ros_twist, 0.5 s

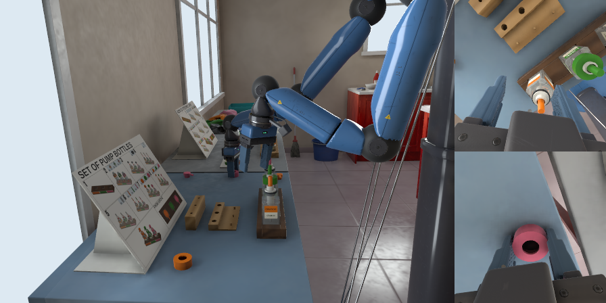R 570 -390 16, 0 0 -100, -26 -97 0, 45. L 457 90 199, 16 -5 -99, -76 -64 -9, 66. Base. Camera 416 1052 499, 12 -96 -26, -99 -11 -5

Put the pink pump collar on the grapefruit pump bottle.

right_twist: {linear: {x: 0.000, y: 0.000, z: 0.000}, angular: {x: 0.00, y: 0.00, z: 0.00}}
right_gripper: {position: 0.031}
left_twist: {linear: {x: 0.026, y: 0.050, z: 0.020}, angular: {x: -0.22, y: -0.02, z: 1.10}}
left_gripper: {position: 0.066}
cmd_vel: {linear: {x: 0.000, y: 0.000}, angular: {z: 0.000}}
